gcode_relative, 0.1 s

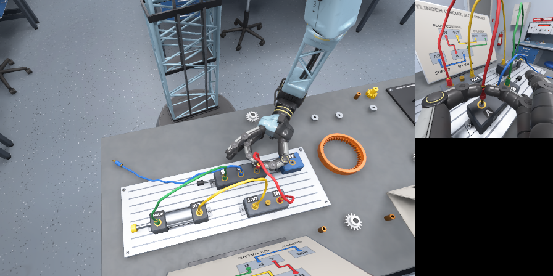R 682 -23 102, 62 -76 -21, -77 -63 0, 4, tips 0 -16 158, 30 95 176, 0 11 160, -30 95 176. Base. Camera 906 -273 781, -48 18 -86, 37 93 -2

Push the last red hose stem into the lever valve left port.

G91 G1 X0.1 Y0.1 Z-2.6 A0.0 B0.0 C0.0 S0.0
